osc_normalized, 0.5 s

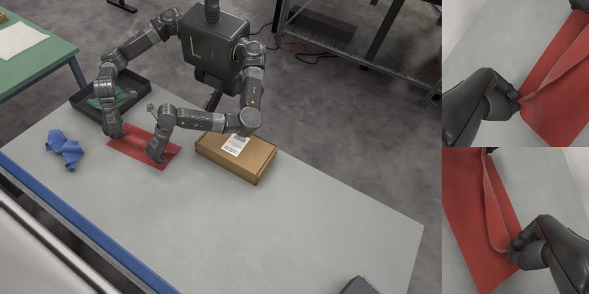R 570 -104 882, -19 -17 -97, 72 65 -25, 0, tips 15 40 124, 21 51 126, 3 49 125, -13 47 122, -27 49 109. L 568 117 893, -25 7 -97, -93 25 26, 0, tips 14 -46 123, 23 -51 126, 3 -44 124, -13 -47 122, -28 -49 110. Base. Camera 1019 671 1883, -51 -31 -80, -55 83 3

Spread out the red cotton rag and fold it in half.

[0.003, -0.007, 0.028, -0.010, 0.005, -0.395, 1.00, 0.000, 0.000, 0.000, 0.000, 0.000, 0.000, 0.000, 0.000, 0.000, 0.000, 0.000, 0.000, 0.000, 0.000, 0.000, 0.000, -0.004, -0.010, 0.000, 0.004, -0.031, 1.00, 0.000, 0.000, 0.000, 0.000, 0.000, 0.000, 0.000, 0.000, 0.000, 0.000, 0.000, 0.000, 0.000, 0.000, 0.000, 0.000, 0.000, 0.000]
